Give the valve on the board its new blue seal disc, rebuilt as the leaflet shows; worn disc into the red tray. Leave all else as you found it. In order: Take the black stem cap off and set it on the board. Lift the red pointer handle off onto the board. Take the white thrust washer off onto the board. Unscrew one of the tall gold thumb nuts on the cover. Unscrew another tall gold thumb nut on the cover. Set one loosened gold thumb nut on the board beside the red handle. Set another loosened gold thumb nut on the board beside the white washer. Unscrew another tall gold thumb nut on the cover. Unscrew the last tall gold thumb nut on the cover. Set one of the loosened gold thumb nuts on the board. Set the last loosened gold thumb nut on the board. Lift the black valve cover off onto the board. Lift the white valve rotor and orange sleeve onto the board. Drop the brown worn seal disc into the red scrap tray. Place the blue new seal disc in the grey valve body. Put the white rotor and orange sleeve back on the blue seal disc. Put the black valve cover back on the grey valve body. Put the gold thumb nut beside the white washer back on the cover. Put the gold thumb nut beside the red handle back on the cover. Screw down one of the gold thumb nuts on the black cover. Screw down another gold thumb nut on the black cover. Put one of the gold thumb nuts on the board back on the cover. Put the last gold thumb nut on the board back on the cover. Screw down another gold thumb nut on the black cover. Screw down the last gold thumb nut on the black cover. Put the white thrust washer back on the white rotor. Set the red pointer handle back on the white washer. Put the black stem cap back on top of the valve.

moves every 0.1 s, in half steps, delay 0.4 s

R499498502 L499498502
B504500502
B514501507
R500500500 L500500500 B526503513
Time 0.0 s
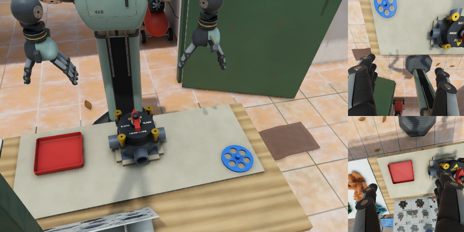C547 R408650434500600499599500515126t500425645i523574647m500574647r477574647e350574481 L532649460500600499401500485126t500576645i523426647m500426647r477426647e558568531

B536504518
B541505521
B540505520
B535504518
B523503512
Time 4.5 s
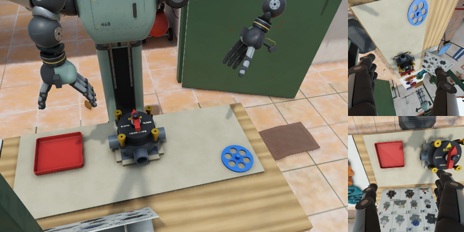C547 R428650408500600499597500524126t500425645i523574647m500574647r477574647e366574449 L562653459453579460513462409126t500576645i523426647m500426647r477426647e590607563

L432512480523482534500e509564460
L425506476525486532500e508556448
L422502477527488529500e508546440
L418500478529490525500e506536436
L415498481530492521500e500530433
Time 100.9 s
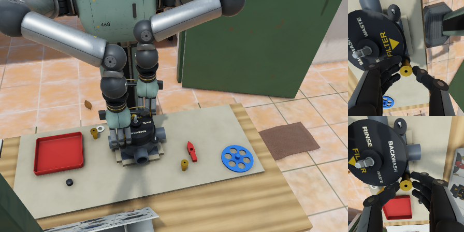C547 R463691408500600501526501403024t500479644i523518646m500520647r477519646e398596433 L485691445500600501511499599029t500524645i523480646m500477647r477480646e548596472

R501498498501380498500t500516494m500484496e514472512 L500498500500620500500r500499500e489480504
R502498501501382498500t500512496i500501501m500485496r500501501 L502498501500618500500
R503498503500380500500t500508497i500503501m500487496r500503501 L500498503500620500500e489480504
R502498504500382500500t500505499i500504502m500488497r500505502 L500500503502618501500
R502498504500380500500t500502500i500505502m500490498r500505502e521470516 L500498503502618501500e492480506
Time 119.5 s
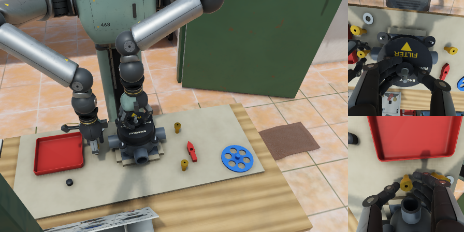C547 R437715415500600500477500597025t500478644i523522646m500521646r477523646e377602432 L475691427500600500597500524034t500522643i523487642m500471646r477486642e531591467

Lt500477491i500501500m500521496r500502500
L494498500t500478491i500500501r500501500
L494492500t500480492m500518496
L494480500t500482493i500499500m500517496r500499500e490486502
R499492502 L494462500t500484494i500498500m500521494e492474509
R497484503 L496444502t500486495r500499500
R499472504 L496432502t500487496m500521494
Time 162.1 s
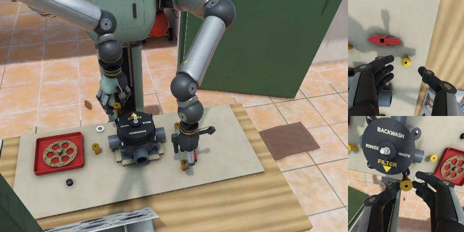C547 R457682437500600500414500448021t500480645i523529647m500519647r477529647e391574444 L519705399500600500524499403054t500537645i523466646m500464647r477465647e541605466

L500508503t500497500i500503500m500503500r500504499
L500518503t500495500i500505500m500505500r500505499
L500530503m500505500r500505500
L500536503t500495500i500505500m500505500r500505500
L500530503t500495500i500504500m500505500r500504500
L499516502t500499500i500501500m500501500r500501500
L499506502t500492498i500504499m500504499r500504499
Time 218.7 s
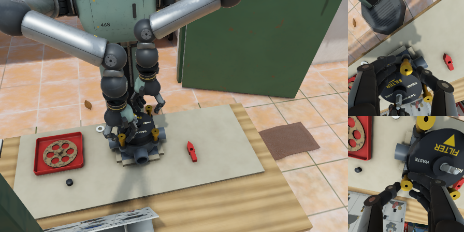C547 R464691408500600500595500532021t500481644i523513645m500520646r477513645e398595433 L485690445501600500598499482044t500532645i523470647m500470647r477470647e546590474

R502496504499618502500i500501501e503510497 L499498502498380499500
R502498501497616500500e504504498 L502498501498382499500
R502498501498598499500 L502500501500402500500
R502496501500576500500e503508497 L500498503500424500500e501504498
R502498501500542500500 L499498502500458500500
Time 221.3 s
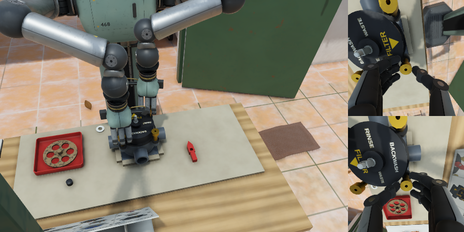C547 R464691408500600501521501402027t500478645i523517646m500522647r477516646e398597432 L485690445500600501506499600024t500521645i523480646m500480647r477481647e548594473

R497498503500384500500m500499500 L498496499500582500500t500490496r500502500
R497498500500380500500e515472513 L498496499500608500500t500491497m500511497e492482503
R497500500501382498500 L498498499499616502500t500492497i500499501m500510497r500499501
R497498503501382498500 L499496502499618502500t500493498i500498501m500508498e492478506
R497498503500382500500 L499496502500620500500t500494498i500497501m500507498r500498501
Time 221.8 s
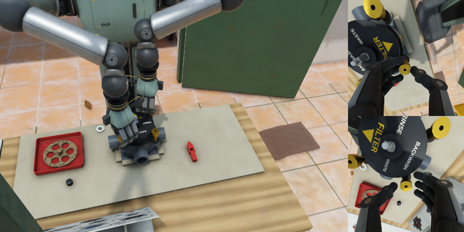C547 R464691408500600500578500438038t500472645i523526646m500528647r477526646e399593434 L485690445501600501532499595021t500518644i523488644m500479647r477489644e548592474

R499498502500382500500e522472517 L496498502500620500500t500495499r500497501e486478504
R499498502500380500500 L497498503502622501500t500496499i500498501m500506499
R499498502501384498500 L497496503500618500500t500497499i500498501
R497498503501382498500e522476517 L497498503500620500500m500505499e485478505
R497498503500382500500 L499498502500620500500t500497499i500498500r500498500
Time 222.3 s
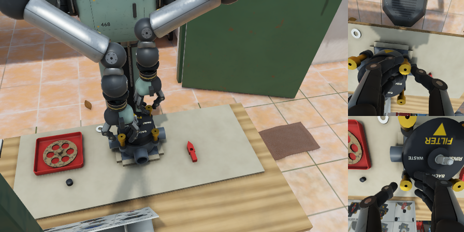C547 R464691408500600500585500553037t500472645i523526647m500527647r477526647e403584439 L485690445500600500600500504022t500519644i523486645m500479647r477487645e545586475

R497498503500382500500 L500498503500618500500t500497499
R500498503501386498500e515492508 L500498503500614500500i500499500e485482505
R499498502501388498500e506502500 L499498502500614500500t500496498
R497498500501386498500e498506496 L499498502500614500500t500493498i500501500m500506498r500501500
R499498502501386498500e503504497 L499498504500614500500t500492498i500502500r500502500
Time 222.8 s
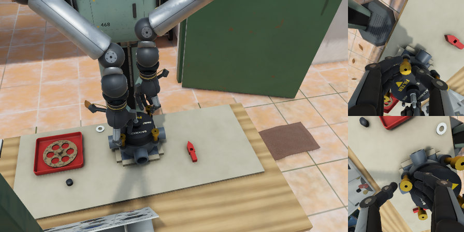C547 R464691408500600500491500600037t500472645i523526647m500527647r477526647e408577444 L485690445500600499547500412022t500520645i523483646m500480647r477485646e542581477

R500498503500386500500e504504498 L499498504500616500500t500491497i500503499m500507497
R500498503498386499500e504504498 L499498504500614500500m500507498
R499498504501386498500e503506497 L499498504500612500500t500493498i500501500m500506498
R499498502501386498500e506502500 L502496504500616500500t500495498i500499500m500505498r500499500
R500500503501388498500e504504498 L502498504502614501500t500496499i500498501m500505499
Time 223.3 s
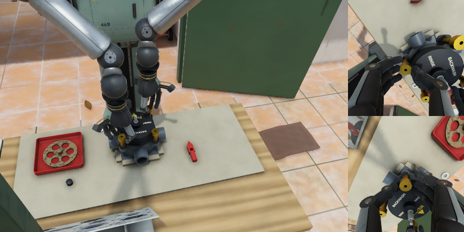C547 R464691408500600501413500550037t500472645i523526647m500527647r477526647e408577444 L485690445500600500455500411022t500520645i523484646m500480647r477485646e539576479

R500498503500386500500e501508496 L502498504502614501500t500496499m500504499
R500498503500386500500 L502498504500614500500
R500498503501394498500e510496504 L502498504500614500500t500495498m500505498e494498500
R500498503501414498500e500506494 L502498504500616500500
R500498503500438500500e492516488 L502498501500610500500m500505499
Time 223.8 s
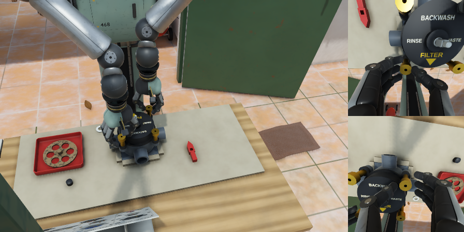C547 R464691408500600500420500440037t500472645i523526647m500527647r477526647e408577444 L485690445499600501400499507022t500520645i523484646m500480647r477485646e532569481

R499498502500468500500 L502498501500592500500
L502496501500562500500t500493498m500505499r500501500
L503498503500530500500i500501500m500506498
hold
Lt500494498
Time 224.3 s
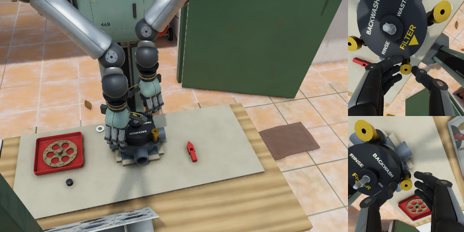C547 R464691408500600500476500403037t500472645i523526647m500527647r477526647e408577444 L485690445500600501446500584022t500520645i523484646m500480647r477485646e529567482

L502496501500500500500t500495499m500505499
Lt500496499i500499500r500499500
hold
L502498501t500497499m500504498
Li500499500r500499500
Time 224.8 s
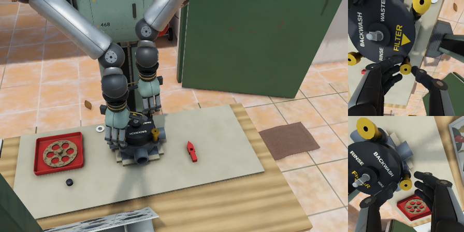C547 R464691408500600501477500403037t500472645i523526647m500527647r477526647e408577443 L485690445500600501465499594022t500520645i523485646m500480647r477486646e527566483

Li500499500m500504499
R502498501 Lt500496499
Lt500494498i500501500m500505499r500501500
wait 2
R500500503t500503500i500497500m500497500r500496500 Lt500496499m500503499
Rt500505500i500494500m500495500r500494500 Lt500499500i500499500m500501500r500499500
R499500504m500495500 Lt500501500m500499500
Rt500505500i500494500m500495500r500494500 Lt500501500i500498500r500498500
Rt500505500m500495500 Lt500501500i500498500m500499500r500498500
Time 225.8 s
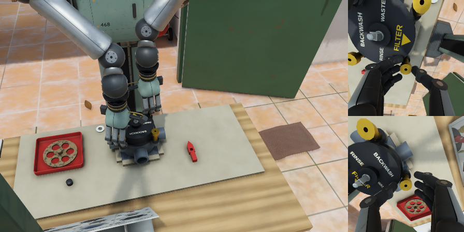C547 R464691408500600501477500403037t500472645i523526647m500527647r477526647e408577443 L485690445500600501465499594022t500520645i523484646m500480647r477485646e527566483

R500498503500506500500t500501500i500499500m500499500r500499500 L500498503500494500500t500501500i500497500m500498500r500498500
R500500503500528500500t500505498i500497499m500497499r500497499 L500498503500472500500t500504500i500495500m500495500r500495500
R502500501498554499500t500511496i500494498m500494498r500494498e486526480 L499500502500446500500t500508499i500492500m500494499r500492500e528524487
R500498503499584502500t500507497i500496498m500495498r500496498e477540472 L499500502500414500500t500506499r500492500e540538482
R499498502499608502500 L499500502500392500500t500503500r500494501
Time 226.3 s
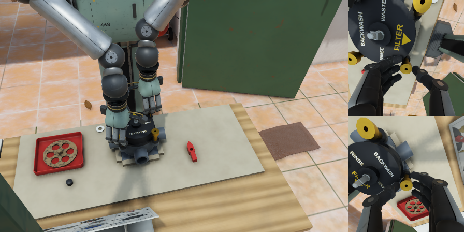C547 R464691408500600501475501403025t500478645i523518647m500521647r477519647e408578443 L485690445500600501463499593026t500522646i523482646m500479647r477483646e528566483

R499498502499618502500m500494498 L500498503498384499500t500501500m500499500
R499496502499618502500t500507498i500499500r500499500 L499498504498382499500
R499496502500620500500t500509497i500498500m500492498r500498500 L497498503500380500500
R497498503500620500500t500512496i500497499m500491497r500497499 L497500503500380500500e514522491
R497498503499618502500t500513495i500497499m500490497r500496499e494524489 L499500502500382497500
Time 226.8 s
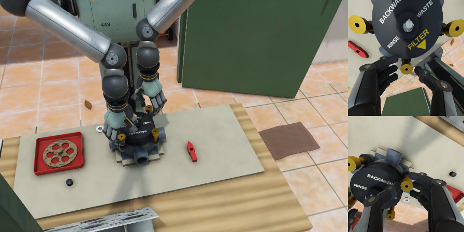C547 R464691408500600500419500441022t500481643i523514645m500521646r477514645e403584439 L485690445499600501412499547037t500528645i523474646m500473646r477475646e535571480

R497498503499614502500t500513495i500496499m500489497r500496499e500514494 L499498502500384497500
R497498503499614502500t500512496 L499498504500384500500
R498496506499618502500t500511496i500499500r500499500 L499498504500382500500
R498498506500618500500t500509497i500501501m500490498r500501501e495524490 L497498503498382499500e511522491
R498498506500616500500t500508498i500502501m500492498r500502501e501512496 L499498502498382499500
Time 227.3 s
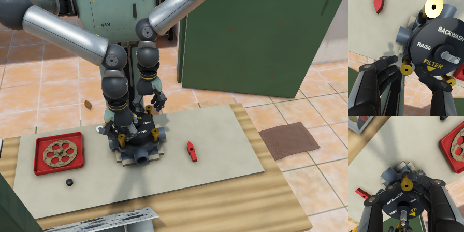C547 R464691408500600500417500556021t500482643i523511644m500521646r477510644e399592434 L485690445500600500425500433038t500528645i523474646m500473647r477474647e540578478

R499498507500620500500t500506498i500503501m500493498r500503501e506500500 L499498504500380500500
R500498506499620502500t500505499i500503501m500494498r500503501e506502500 L499498504500382500500
R500498506499618502500t500503499i500503501m500495499r500503501e507500501 L500500503501382498500
R500498506500618500500i500503501m500496499r500503501e507498501 L499500502501380498500e502518491
R500498506500618500500t500503499e506500500 L499498502498382499500e498508496
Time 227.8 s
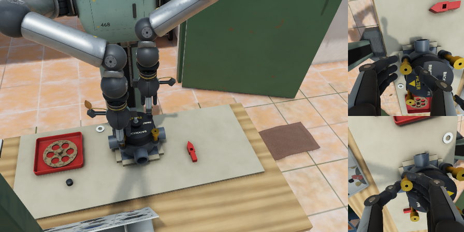C547 R464691408500600500513500599021t500481644i523511645m500520647r477511645e398596433 L485690445500600499527500404038t500528645i523474646m500473647r477474647e545584476

R500498506500620500500e506502500 L499498502498380499500
R502498504500618500500e506504500 L500498503500380500500
R502498504499618502500t500505499e507498501 L500498503500382500500
R502498504499618502500i500499500m500495499r500499500e506502500 L500500503498382499500
R502498504500618500500e504500501 L500500503498382499500e501510496
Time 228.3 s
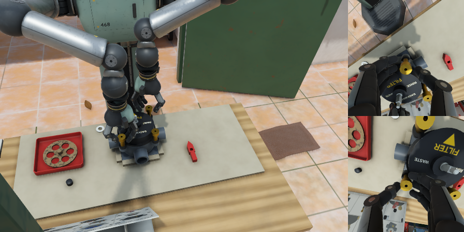C547 R464691408500600500591500542022t500480645i523514646m500520647r477514646e398596433 L485690445501600500596499471038t500528645i523474646m500473647r477474647e546587475

R502498504498618499500e501506498 L500498503500380500500
R502498504497616500500t500504499m500496499 L499498502500384500500
R502498501500598500500t500503499i500501500r500501500e504504498 L500500503500402500500e504516495
R502498501500576500500t500502499 L500500503500424500500
R500498503500542500500i500502501m500497499r500502501 L500498503500458500500
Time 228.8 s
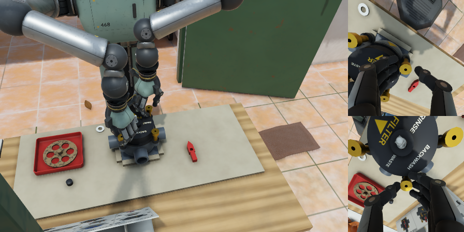C547 R464691408500600500570500429022t500480645i523514646m500520647r477514646e398596433 L485690445501600500559500581038t500528645i523474646m500473647r477474647e547592474

R500498503500514500500t500502500 L499498502500486500500
Rt500502499r500501500 L499498502
Rm500496499
Rt500502499m500497499 Lt500498500m500501500r500501500
Rt500501500m500499500 Lt500495500i500504501m500505500r500505500
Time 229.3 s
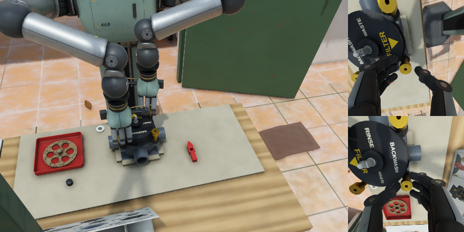C547 R464691408500600500520500402023t500480645i523515646m500520647r477515646e398597433 L485690445500600501505499600038t500528645i523474646m500473647r477474647e549595473

Rt500500501m500501500 L499500502
Rt500499500i500501500r500501500 Lt500495500i500504500m500505500r500505500
Rt500499500m500501500r500502501 L499502502t500495500i500506500m500505500r500505500
Rt500498500i500502500m500501500 Lt500495500m500505500
R499500502500498500500t500497500i500504500m500503500r500504501 L500498503500504500500t500492498i500505499m500504499r500504499
R499500502500476500500t500494500i500508500m500506500r500508500e506492502 L500498503500524500500t500482493i500508497m500509497r500508497
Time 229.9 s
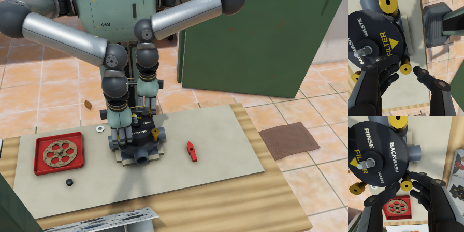C547 R464691408500600500521500402025t500479645i523516647m500521647r477515646e398597433 L485690445500600501506499600029t500524645i523477647m500478647r477479647e548595473

R499498502500448500500t500494500i500509500m500505499r500509500 L499500502500552500500t500477489i500510496m500512495r500510496
R499496502500418500500m500503499 L499498502500582500500t500483492i500506497m500511496r500506497
R497500503500394500500e511476509 L498496499499606502500t500485494i500504499m500513496r500504499e490480505
R497500503501384498500 L497496497499618502500t500489496i500500501m500513497r500500501
R499498502501382498500e512472513 L497496497499620502500t500490497i500499501
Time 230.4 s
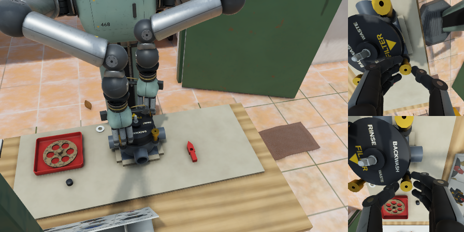C547 R464691408500600500533500405033t500475645i523521647m500525648r477521647e398596433 L485690445500600501518499598022t500519644i523485645m500479647r477486645e548595473

R497498500501382498500 L496496499500620500500t500491497i500498501m500511497r500498501
R499498502500382500500 L497496500500620500500t500492497i500498501m500508498r500498501e488476505
R497498503500380500500m500499500 L496498502500622500500t500494498i500497501m500507498r500497501
R497498503501380498500e518472516 L496498502500622500500t500495498i500497501m500506498r500497501
R497498500501382498500 L497496503500620500500t500496499i500497501m500506499r500497501
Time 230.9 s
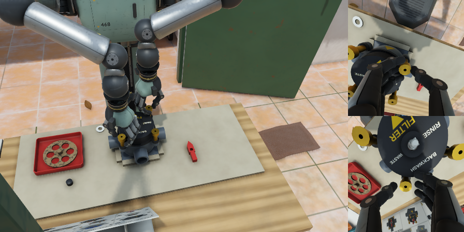C547 R464691408500600500597500477038t500471645i523526647m500527647r477526647e400590436 L485690445500600500593500537022t500518644i523490644m500479647r477490644e547590474

R497498500501384498500 L497498503500618500500t500496499m500506498e486478507
R497498503500382500500 L496498502502618501500
R497498503500380500500e524474521 L497498503502620501500
R499498502501382498500e518484513 L499498502500618500500t500494498
R499498502501388498500e507496504 L497498503500614500500t500495498
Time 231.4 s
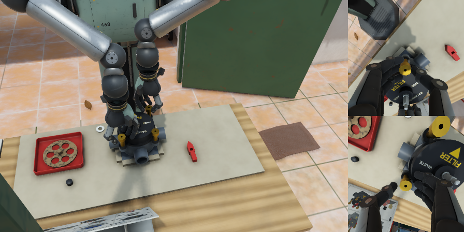C547 R464691408500600500554500584037t500471645i523526647m500526647r477526647e405581441 L485690445500600499566499425022t500520645i523486645m500480647r477486645e543583476

R499498502501386498500e506500500 L497498503500616500500
R497498503501386498500e504504498 L499498504500614500500
R500498503500386500500e500508494 L500496503500614500500t500494498
R500498503500386500500 L500496503502616501500m500506498r500501500
R500498503501388498500e504502501 L500498503500614503500t500493498i500501500e482480508
